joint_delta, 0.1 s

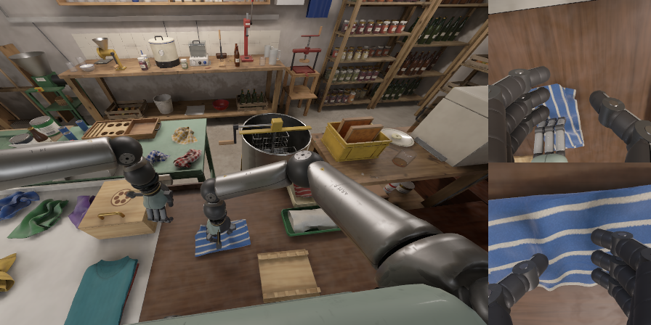R joints 72 0 -108 84 -70 -16 80, 411 62 40, 0 0 -100, -8 100 0, 43, tips 0 -31 144, 23 30 147, 0 30 146, -23 30 146. L joints 97 49 -113 113 -73 -2 -38, 466 257 186, -1 0 -100, 98 -18 -1, 40, tips 0 30 145, 23 -28 147, 0 -28 147, -23 -28 147. Torso joints 851. Base. Camera 135 -7 778, 68 -8 -73, -11 -99 0

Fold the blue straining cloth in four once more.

R494498496491507497493501t500500500i500500500m500500500r500500500 Lt500500500i500500500m500500500r500500500 B500500500
